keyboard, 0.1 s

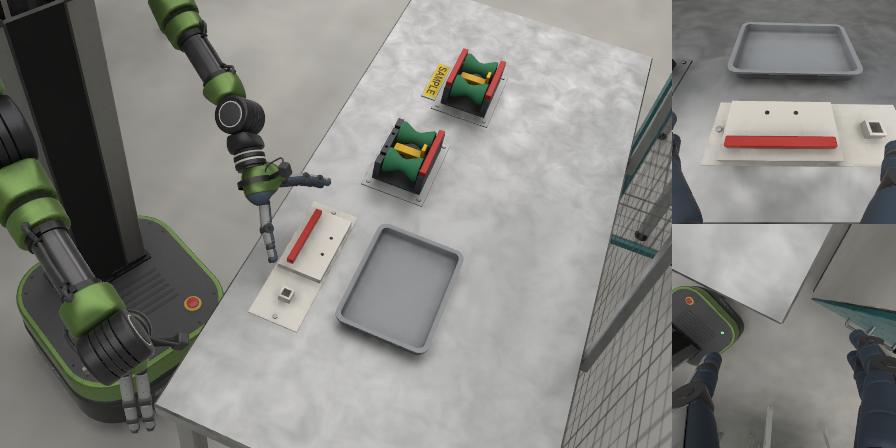R -215 1078 521, 3 100 -2, 17 -3 -99, 126, tips 0 -75 146, 12 74 147, -12 74 147. L 32 1109 878, 72 62 -32, -44 5 -90, 126, tips 0 103 127, 12 -101 130, -12 -102 129. Base. Camera 1173, 7 78 62, 100 -9 0

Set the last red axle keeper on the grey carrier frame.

L> f8
